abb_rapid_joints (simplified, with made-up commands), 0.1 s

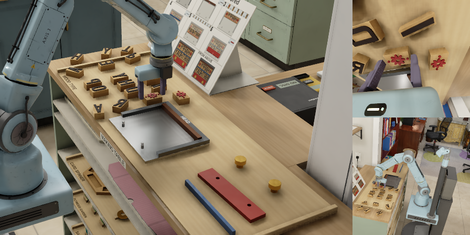R joints -19 26 -17 108 -5 56 74, 526 51 38, -1 -1 -100, 100 -4 -1, 59. Torso joints 399. Camera -199 -1320 860, 43 75 -51, 88 -48 3
MoveAbsJ [-19.4,25.8,-17.2,107.8,-5.4,56.2,74.5], v10, fine, tool0;
g_MoveTo 58.8;
Set_torso [399.0];

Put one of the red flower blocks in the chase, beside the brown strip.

MoveAbsJ [-19.4,26.0,-17.1,108.3,-4.9,55.4,74.6], v40, fine, tool0;
